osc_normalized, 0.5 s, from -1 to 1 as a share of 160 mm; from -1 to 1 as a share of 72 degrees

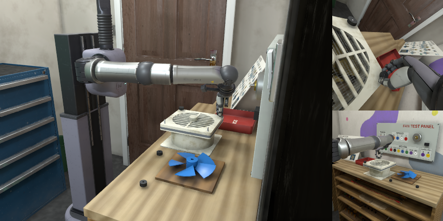R 601 -7 109, -1 0 -100, -25 97 0, 14, tips 13 25 104, 20 52 105, 5 52 105, -8 36 47. Base. Camera 803 -1007 463, -38 86 -33, 91 41 0

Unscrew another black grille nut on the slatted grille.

[0.001, 0.001, 0.003, -0.003, -0.004, -0.507, 0.45, 0.003, -0.106, 0.023, 0.009, 0.061, 0.009, 0.001, 0.077, 0.019, 0.000, -0.007, 0.000, 0.000, 0.000, 0.000]
